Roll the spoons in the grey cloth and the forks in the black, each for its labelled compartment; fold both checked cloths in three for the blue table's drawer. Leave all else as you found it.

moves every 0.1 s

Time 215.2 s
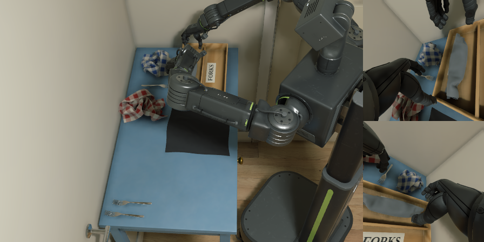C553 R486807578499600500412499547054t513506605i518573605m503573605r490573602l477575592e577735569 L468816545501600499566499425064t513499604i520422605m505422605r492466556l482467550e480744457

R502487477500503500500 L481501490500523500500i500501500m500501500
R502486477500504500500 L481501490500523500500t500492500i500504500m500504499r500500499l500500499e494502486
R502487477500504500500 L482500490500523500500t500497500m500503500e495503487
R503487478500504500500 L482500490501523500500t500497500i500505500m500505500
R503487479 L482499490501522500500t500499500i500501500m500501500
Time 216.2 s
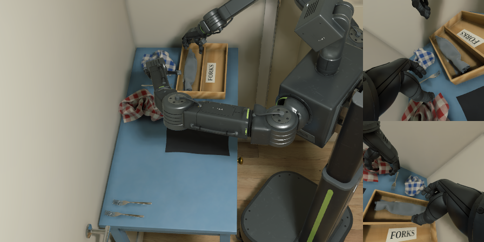C553 R487797561500600500417500555054t513506605i518573605m503573605r490573602l477575592e576725565 L453817538500600500509500400047t513490605i520430605m505432605r492466556l482467550e476752446

R502491485500502500500 L490500493500515500500t500499500i500502500r499500500l501500500
R502492487500502500500 L491500494500514500500t500496500i500505500m500505500r499500500
R502494489 L493500495500511500500t500497500i500505500r500500501
R501495491500501500500 L494500496500509501500t500496500i500505500m500505500
R501496494500501500500 L497500497500506501500t500498500i500501500m500501500
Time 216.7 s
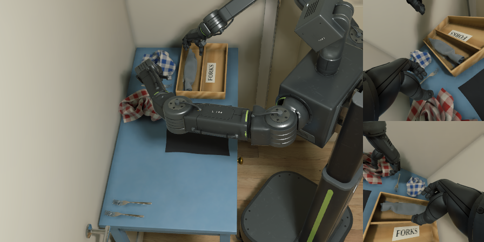C553 R487794557500600500418500557054t513506605i518573605m503573605r490573602l477575592e575723563 L449817536500600500492500400035t513485605i520436605m505437605r492466556l482467550e476758447

L498499499t500492498i500504499m500504499r500500498l500500499
R502498498 L500499499t500498500i500502500m500501500r500500499
Lt500494499i500504500m500503500
Lt500502501i500500501m500499501r500500501
Ll500500501
Li500499500
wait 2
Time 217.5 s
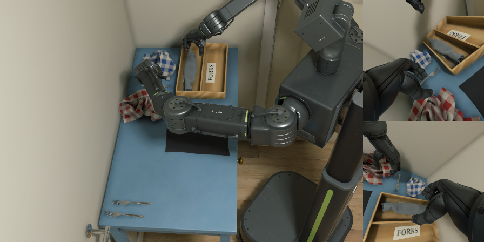C553 R487794556500600500418500557054t513506605i518573605m503573605r490573602l477575592e575722563 L449817535500600500490500401031t513482605i520438605m505438606r492466556l482467550e476758447

L502499500
R502500501
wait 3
R501499499
hold
hold
B507498500
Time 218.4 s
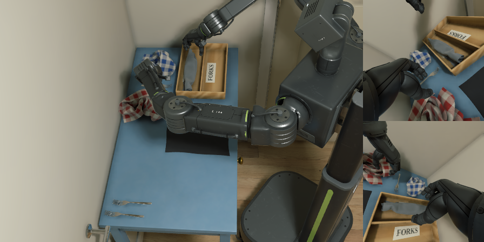C553 R487794556500600500418500557054t513506605i518573605m503573605r490573602l477575592e575722563 L449817536500600500490500401031t513482605i520438605m505438606r492466556l482467550e477758447

B519494500
B531490500
B538488501
B539487501
B533489500
